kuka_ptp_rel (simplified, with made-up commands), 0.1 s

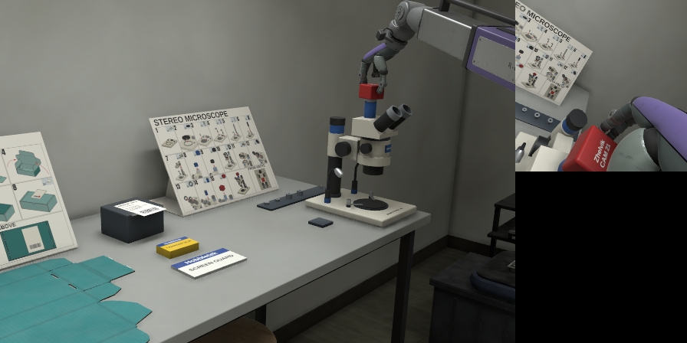R joints 39 103 182 8 -67 -13, 656 -447 370, 1 0 -100, 89 -45 1, 51, tips 15 14 122, 23 81 123, 6 80 123, -9 31 78, -18 32 70. Torso joints 700. Base. Camera 62 1126 530, 51 -83 -24, -85 -53 3

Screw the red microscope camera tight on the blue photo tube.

PTP_REL {A1 -1.16, A2 0.04, A3 -2.4, A4 -5.21, A5 0.22, A6 8.48}
GRIP(43.3)
SET_thumb({thumb_x 0.6, thumb_y 5.9, thumb_z -1.0})
SET_index({index_x 0.0, index_y -3.2, index_z 0.0})
SET_middle({middle_x 0.0, middle_y -3.2, middle_z -1.4})
SET_ring({ring_x 0.1, ring_y -0.4, ring_z -2.2})
SET_little({little_x 0.6, little_y -0.7, little_z -2.1})
